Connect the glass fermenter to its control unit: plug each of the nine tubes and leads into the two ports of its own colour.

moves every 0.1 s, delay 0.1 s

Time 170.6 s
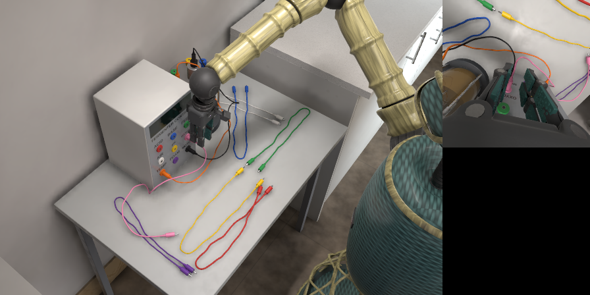C550 R487776494493600505447500415027e585686559

R490497477499462498500e482514498
R489501476499459499500e480516497
R489503477500458499500e478517496
R489504476501458499500e477516494
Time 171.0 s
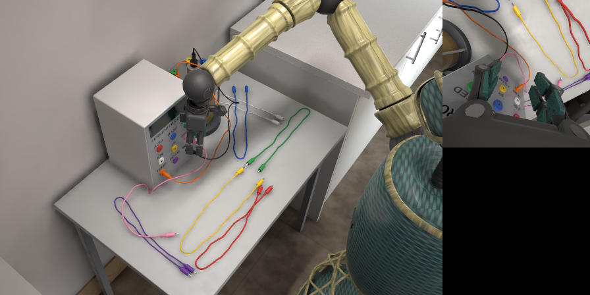C550 R483774484495600501499501400067e578691558

R489506475501458499500e477516492
R490506476501459499500e478516491
R491506476500459500500e479516491
R491506475500458500500e479515490
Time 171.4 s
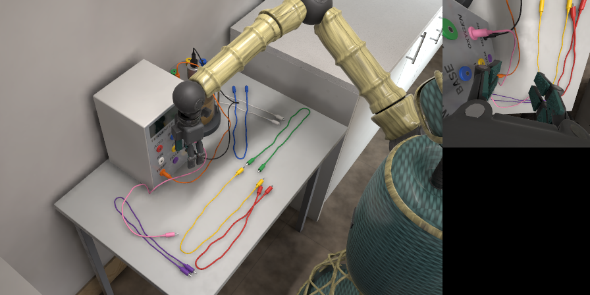C550 R478776474497600500559502419067e567698554

R491507475501458500500e478515488
R490508475501459500500e478515487
R491508475501459500500e479516487
R491508475501458500500e479516486
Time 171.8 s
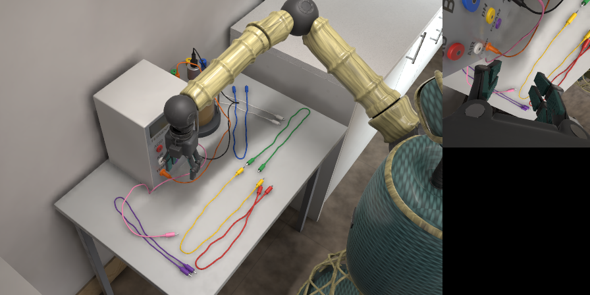C550 R474779463499600500595501470067e558705549

R490508475501458501500e480515485
R490508475500459501500e481515485
R490509476500459501500e482516485
R490509476500458500500e482516484
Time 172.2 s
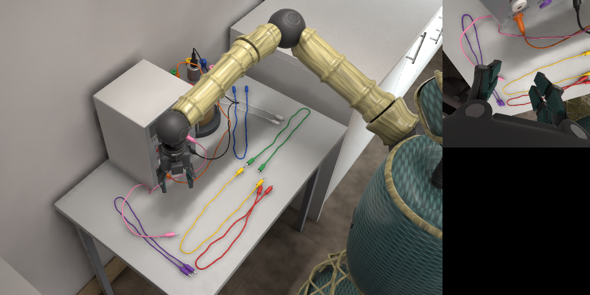C550 R469782452499600500595501532067e548712543

R490511476501458500500e481517482
R489511476501459501500e483516483
R489513476500459500500e483518482
R489513477500459500500e483519482
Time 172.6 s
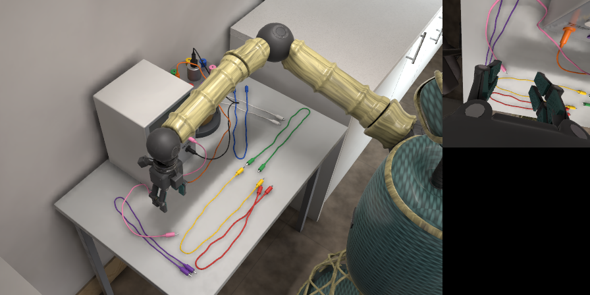C550 R465787442499600501557500582067e540719535

R489517477500460500500e484519482
R490521479500462501500e485520483
R492529484500472501500e488522488
R496535490500483500500e492521494
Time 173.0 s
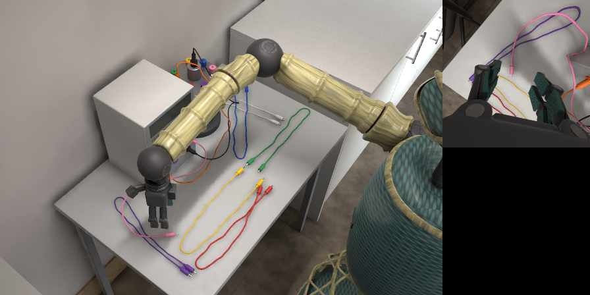C550 R459794432499600501500499600067e533727527

R498530496500492500500e495516497
R499519499e498510500
R501511500
R501506500
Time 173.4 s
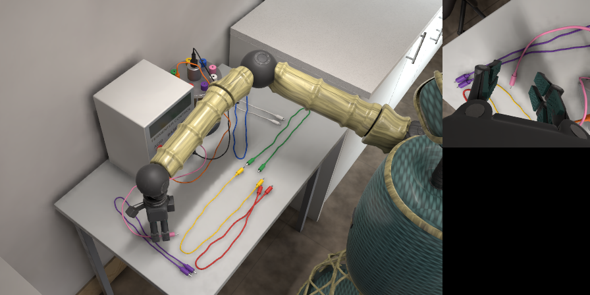C550 R458807429499600501484499599067e530734525

R500503500
hold
hold
hold
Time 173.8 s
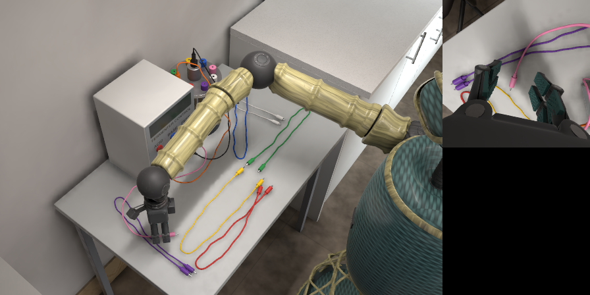C550 R458809429499600501484499599067e530735525

R500502500500499500460
R501505499500499500460
R501506499500499500465
R500506499
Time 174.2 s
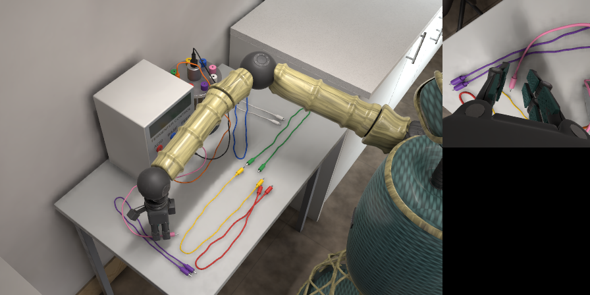C550 R458810429499600501483499599026e530736525

R500509500
R500511500
R500511500
R500509500e499507501
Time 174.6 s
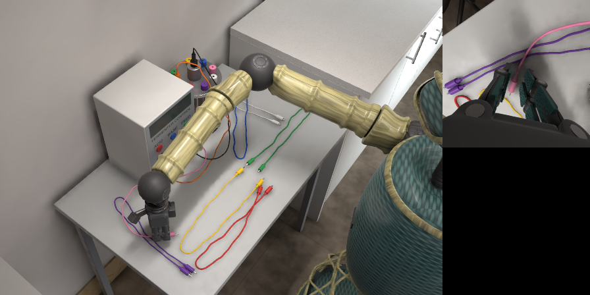C550 R458814429499600501483499599026e530737525

R501507500e499507501
R501504500
hold
hold
